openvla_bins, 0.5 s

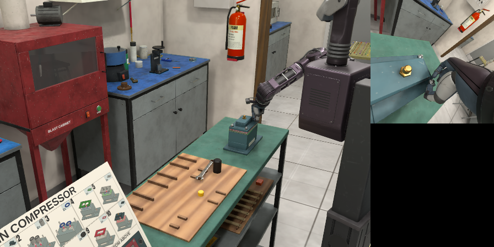R 330 -14 1728, 0 92 38, -7 -38 92, 9, tips 14 24 91, 14 55 91, 6 37 61, -8 34 53, -18 34 48. Base. Camera 775, 0 -92 -39

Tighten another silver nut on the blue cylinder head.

130 129 128 128 82 108 31 128 128 128 128 128 128 128 128 128 128 128 130 129 127 130 128 128 128
